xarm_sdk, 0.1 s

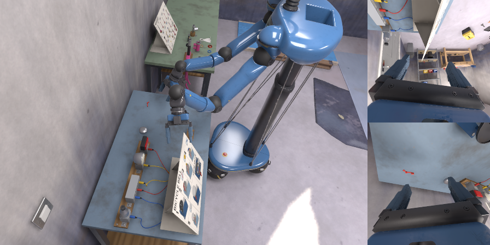R 603 306 146, 32 39 -87, -78 63 0, 94. L 347 758 353, -35 66 -66, -94 -28 22, 94. Base. Camera 178 1397 1281, 15 -62 -77, -94 -33 7
right.set_servo_cartesian([603.5, 305.6, 146.3, -179.8, 30.1, -129.0])
right.set_gripper_position(850)
left.set_servo_cartesian([346.5, 757.5, 352.6, 161.7, 45.7, -86.8])
left.set_gripper_position(848)
base.move(0.0, 0.0, 0.0)

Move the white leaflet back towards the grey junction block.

right.set_servo_cartesian([603.7, 306.1, 145.9, -179.7, 30.1, -129.0])
left.set_servo_cartesian([346.7, 750.3, 357.1, 163.5, 47.0, -85.0])
left.set_gripper_position(849)
base.move(0.0, -0.2, 0.0)
